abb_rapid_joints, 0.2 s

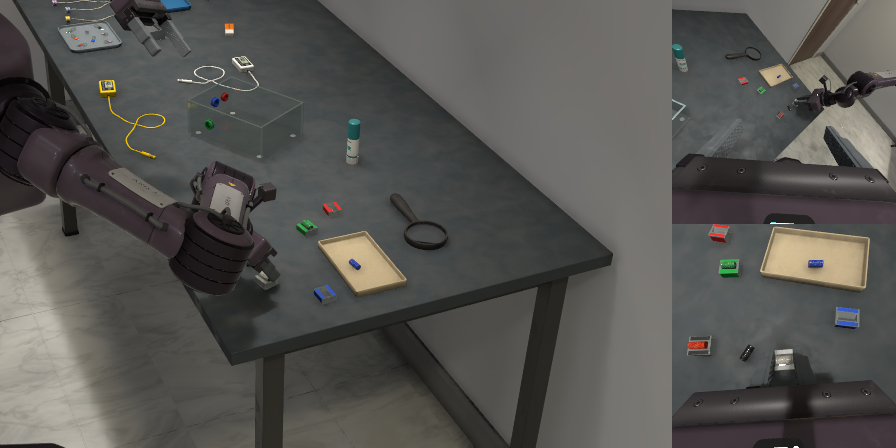R joints 57 63 -84 121 -45 -46 -61, 476 -197 28, 55 5 -84, 10 -99 0, 23. L joints 64 70 -44 113 -66 29 -85, 484 158 309, 20 -78 -60, -77 -50 39, 110. Torso joints 711. Camera -399 -1550 1172, 51 67 -54, 81 -58 4
T_ROB_R: MoveAbsJ [57.5,63.4,-84.1,120.7,-44.7,-45.6,-60.9], vmax, fine, tool0;
T_ROB_R: g_MoveTo 23.2;
T_ROB_L: MoveAbsJ [64.1,70.4,-43.9,112.9,-65.5,28.5,-84.6], vmax, fine, tool0;
T_ROB_L: g_MoveTo 110.0;
Set_torso [710.6];

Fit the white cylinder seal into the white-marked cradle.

T_ROB_R: MoveAbsJ [57.5,63.3,-84.1,120.7,-45.0,-45.6,-60.7], vmax, fine, tool0;
T_ROB_R: g_MoveTo 38.2;
